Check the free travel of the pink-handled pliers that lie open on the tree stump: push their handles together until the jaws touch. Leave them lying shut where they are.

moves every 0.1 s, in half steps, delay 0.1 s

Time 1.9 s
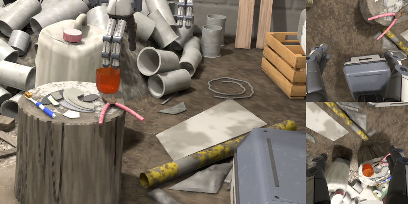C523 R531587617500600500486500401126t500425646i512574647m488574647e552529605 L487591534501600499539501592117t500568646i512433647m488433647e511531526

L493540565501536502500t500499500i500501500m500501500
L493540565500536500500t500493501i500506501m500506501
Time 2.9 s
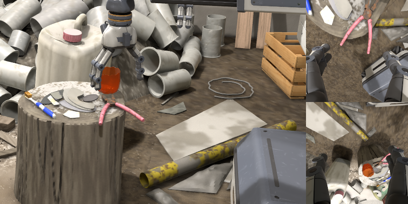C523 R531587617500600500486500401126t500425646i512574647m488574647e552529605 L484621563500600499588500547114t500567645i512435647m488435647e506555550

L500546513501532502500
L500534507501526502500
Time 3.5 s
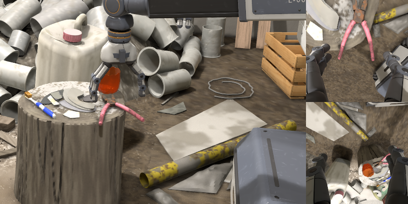C523 R531587617500600500486500401126t500425646i512574647m488574647e552529605 L484630565500600500596500529115t500567645i512435647m488435647e505563552

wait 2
L502496499
L502494499
hold
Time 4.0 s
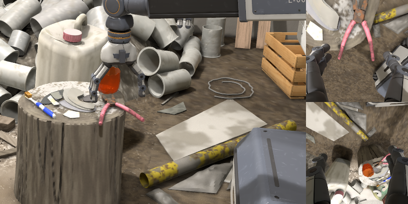C523 R531587617500600500486500401126t500425646i512574647m488574647e552529605 L484630565500600500596500529115t500567645i512435647m488435647e505563552

hold
L500500500t500499500
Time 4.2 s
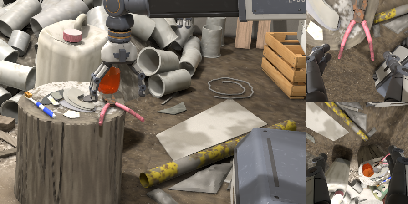C523 R531587617500600500486500401126t500425646i512574647m488574647e552529605 L484629565500600500596500529115t500567645i512435647m488435647e505562552

L500512497
L501528494
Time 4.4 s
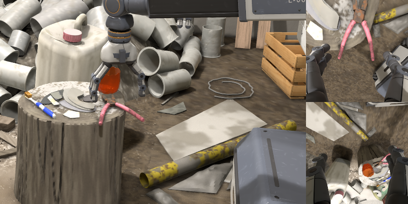C523 R531587617500600500486500401126t500425646i512574647m488574647e552529605 L484630565500600500596500529114t500566645i512435647m488435647e505563552

L502536496
L500536497503502500500
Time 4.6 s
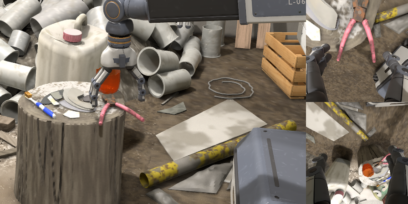C523 R531587617500600500486500401126t500425646i512574647m488574647e552529605 L484635564500600500596500529114t500566645i512435647m488435647e505567552

L502532499
L502524499
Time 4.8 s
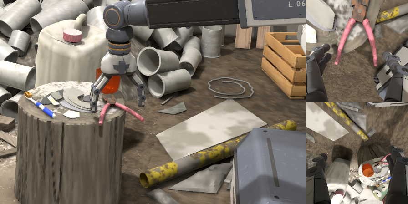C523 R531587617500600500486500401126t500425646i512574647m488574647e552529605 L485639564500600501596500528114t500566645i512435647m488435647e505570551

L500514500
L500508500
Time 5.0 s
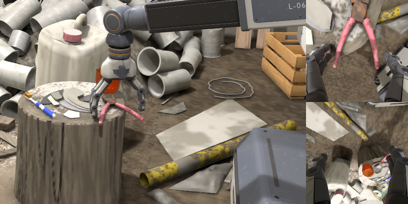C523 R531587617500600500486500401126t500425646i512574647m488574647e552529605 L484640564500600501596500528114t500566645i512435647m488435647e505572551

L502504499
hold
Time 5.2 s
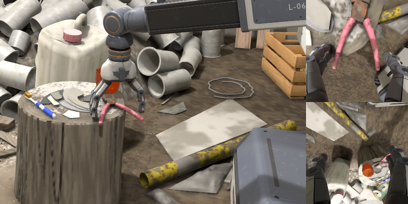C523 R531587617500600500486500401126t500425646i512574647m488574647e552529605 L485641564500600501596500528114t500566645i512435647m488435647e505573551

hold
L500496500t500496500i500503500m500503500
Lt500488500i500511500m500511500
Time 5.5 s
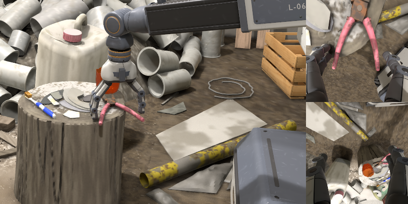C523 R531587617500600500486500401126t500425646i512574647m488574647e552529605 L485641564500600501596500528113t500565645i512435647m488435647e505573551

Li500511500m500511500
Lt500491500i500511500m500511500
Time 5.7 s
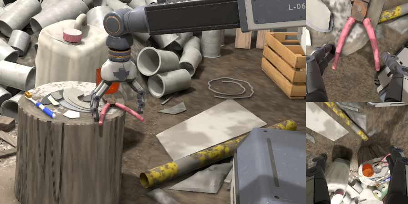C523 R531587617500600500486500401126t500425646i512574647m488574647e552529605 L485641564500600501596500528101t500559645i512441647m488441647e505573551

Lt500495500i500511500m500498500
Lt500496500i500511500
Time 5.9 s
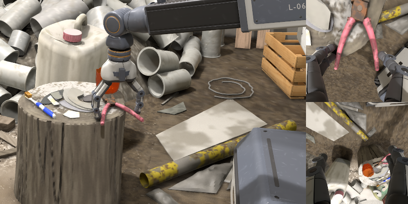C523 R531587617500600500486500401126t500425646i512574647m488574647e552529605 L485641564500600501596500528090t500554645i512448647m488446647e505573551

Lt500495500i500511500
Lt500507500i500511500
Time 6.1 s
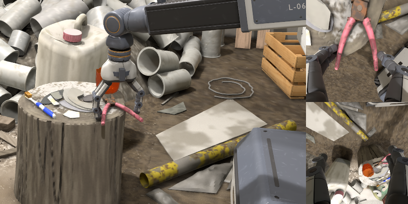C523 R531587617500600500486500401126t500425646i512574647m488574647e552529605 L485641564500600501596500528087t500552645i512454647m488442647e505573551

Lt500502501i500501500m500502500
Lt500498501i500500499m500505501
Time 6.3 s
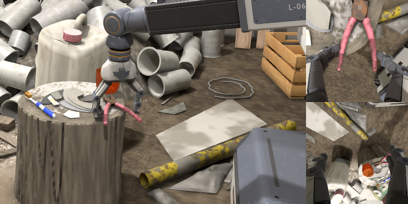C523 R531587617500600500486500401126t500425646i512574647m488574647e552529605 L485641564500600501596500528088t500556646i512459647m488441647e505573551

Lm500505500
Lt500491500i500504500m500508500
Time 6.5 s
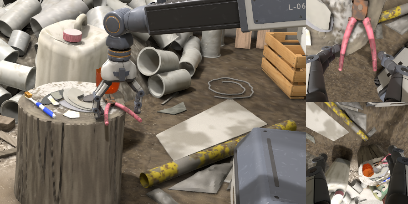C523 R531587617500600500486500401126t500425646i512574647m488574647e552529605 L485641564500600501596500528084t500552646i512457646m488445647e505573551

Lt500492500i500505500m500507500
Lt500492499i500507500m500507500
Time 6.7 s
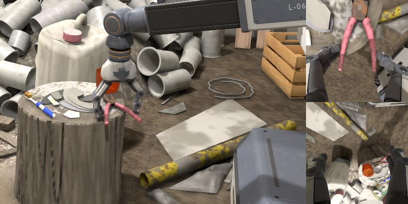C523 R531587617500600500486500401126t500425646i512574647m488574647e552529605 L485641564500600501596500528076t500548646i512459646m488449647e505573551

Lt500496499i500504500m500503500
Li500504500m500503500
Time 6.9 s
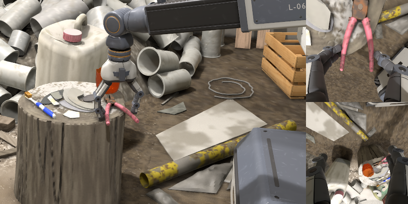C523 R531587617500600500486500401126t500425646i512574647m488574647e552529605 L485641564500600501596500528069t500544646i512462646m488452647e505573551

Lt500498500i500504500m500503500
Lt500496500i500506500m500505500
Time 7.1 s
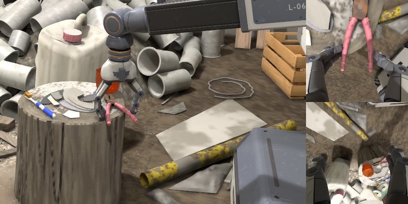C523 R531587617500600500486500401126t500425646i512574647m488574647e552529605 L485641564500600501596500528068t500544645i512464646m488453647e505573551

Lt500495500m500505500
Lt500495499i500505499m500505499
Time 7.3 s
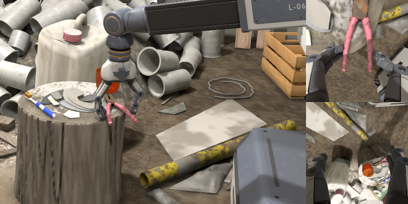C523 R531587617500600500486500401126t500425646i512574647m488574647e552529605 L485641564500600501596500528063t500541645i512466647m488456647e505573551

Lt500495499i500506499m500505499
Lt500495499i500506499m500505499
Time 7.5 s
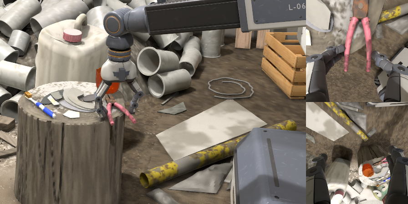C523 R531587617500600500486500401126t500425646i512574647m488574647e552529605 L485641564500600501596500528059t500539645i512468646m488458647e505573551

Lt500495500i500506500m500504500
Lt500495500i500505500m500504500
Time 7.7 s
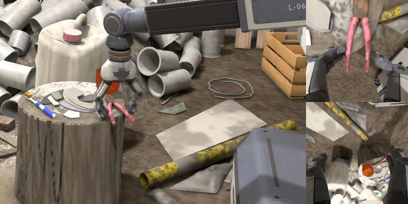C523 R531587617500600500486500401126t500425646i512574647m488574647e552529605 L485641564500600501596500528053t500536645i512471646m488461646e505573551

Li500505500m500504500
Lt500495500i500505500m500504500
Li500506500
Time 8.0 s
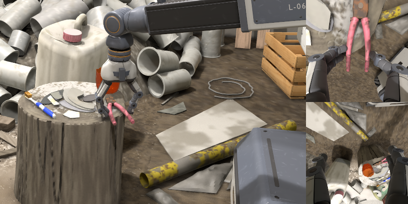C523 R531587617500600500486500401126t500425646i512574647m488574647e552529605 L485641564500600501596500528049t500535645i512472647m488465646e505573551

Lt500496500i500505500
Lt500499500i500501500m500499500
L500498500t500501500i500499500m500497500
Lt500503500i500497500m500496500
Lt500504500i500496500m500495500
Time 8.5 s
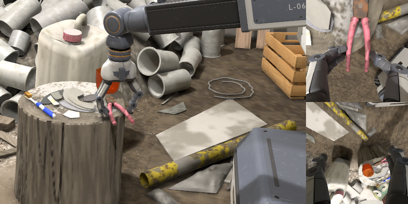C523 R531587617500600500486500401126t500425646i512574647m488574647e552529605 L485641564500600501596500528051t500536645i512471647m488464646e505572551

Lt500505500i500495500m500494500
Li500491500m500497500
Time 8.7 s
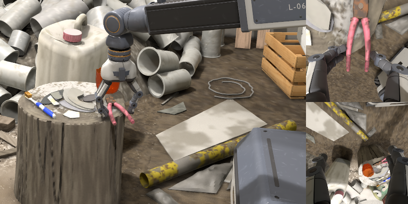C523 R531587617500600500486500401126t500425646i512574647m488574647e552529605 L485641564500600501596500528055t500538645i512469647m488462646e505573551

Lm500499500
hold
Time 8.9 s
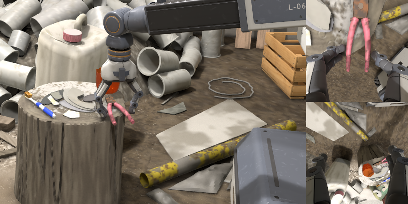C523 R531587617500600500486500401126t500425646i512574647m488574647e552529605 L485641564500600501596500528061t500540645i512465647m488459646e505573551

hold
hold
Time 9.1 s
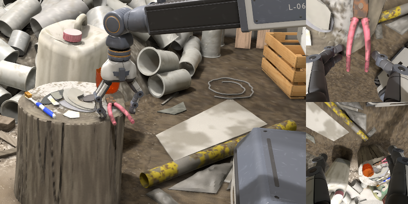C523 R531587617500600500486500401126t500425646i512574647m488574647e552529605 L485641564500600501596500528063t500541645i512461647m488460646e505573551

L502496499
L502494499
L500492500
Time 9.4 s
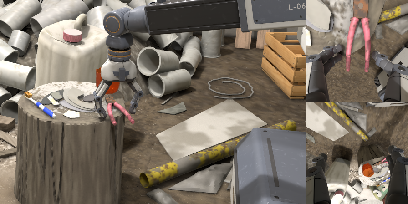C523 R531587617500600500486500401126t500425646i512574647m488574647e552529605 L485641564500600501596500528063t500541645i512461647m488460646e505572551

L500490500t500504500i500495499m500497500
L502476499t500512500i500487499m500488500
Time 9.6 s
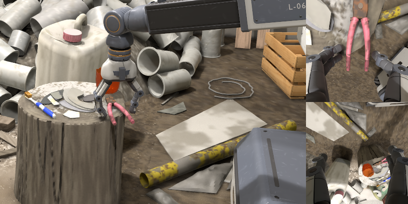C523 R531587617500600500486500401126t500425646i512574647m488574647e552529605 L485640564500600501596500528063t500541645i512461647m488460646e505572551

L502458499t500517500i500482500m500483500
L503434498
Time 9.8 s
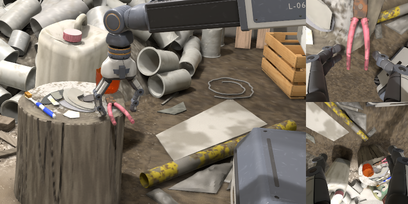C523 R531587617500600500486500401126t500425646i512574647m488574647e552529605 L485637564500600501596500528076t500547646i512454646m488454647e506568551

L508414494
L517402490
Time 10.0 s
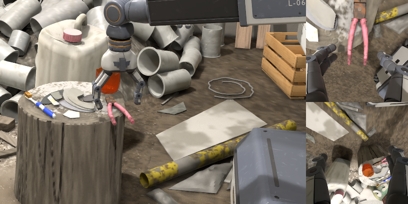C523 R531587617500600500486500401126t500425646i512574647m488574647e552529605 L485630564500600501596500528095t500557646i512444647m488444647e507561550

L522400486
L525416484
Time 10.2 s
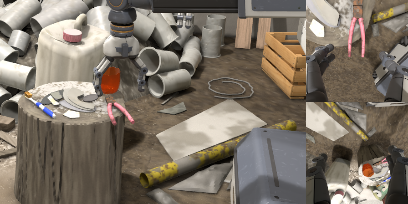C523 R531587617500600500486500401126t500425646i512574647m488574647e552529605 L486622563500600501596500528098t500558645i512443647m488443646e508556550

L524440485
L516468491
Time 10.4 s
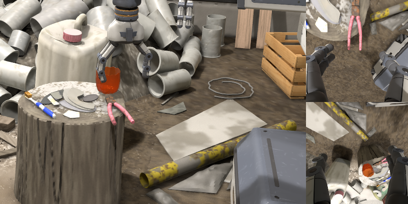C523 R531587617500600500486500401126t500425646i512574647m488574647e552529605 L490611561500600501596500528098t500558645i512443647m488443646e512546547

hold
hold
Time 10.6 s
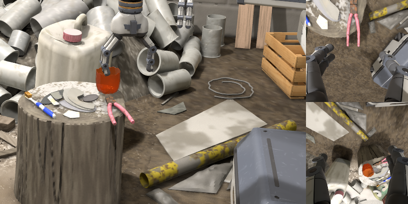C523 R531587617500600500486500401126t500425646i512574647m488574647e552529605 L491609560500600501596500528098t500558645i512443647m488443646e513545547

hold
hold
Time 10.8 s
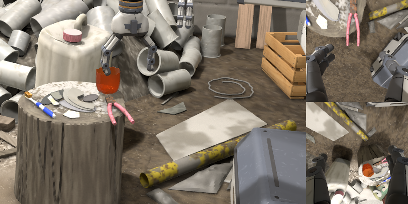C523 R531587617500600500486500401126t500425646i512574647m488574647e552529605 L491609560500600501596500528098t500558645i512443647m488443646e512545547

hold
hold
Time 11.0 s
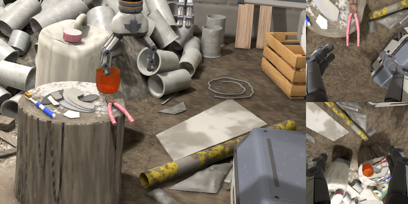C523 R531587617500600500486500401126t500425646i512574647m488574647e552529605 L491609560500600501596500528098t500558645i512443647m488443646e512545547

hold
hold
